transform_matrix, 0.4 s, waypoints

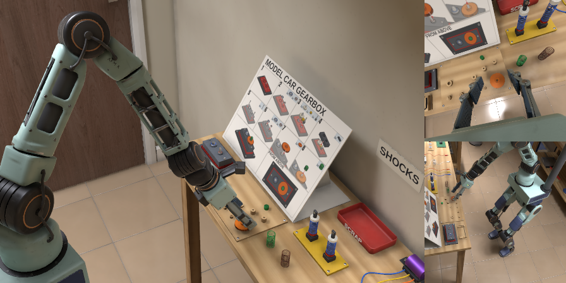R 525 -141 55, 51 -14 -85, -28 -96 -1, 68. Base. Camera -190 -873 1104, 50 60 -62, 76 -65 -1
matrix: 0.814 -0.275 0.512 0.525 -0.239 -0.961 -0.137 -0.141 0.529 -0.011 -0.848 0.055; gripper: 0.068
base: 0.000 0.000 0.000

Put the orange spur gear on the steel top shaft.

matrix: 0.814 -0.275 0.511 0.525 -0.239 -0.961 -0.137 -0.141 0.529 -0.011 -0.849 0.031; gripper: 0.052
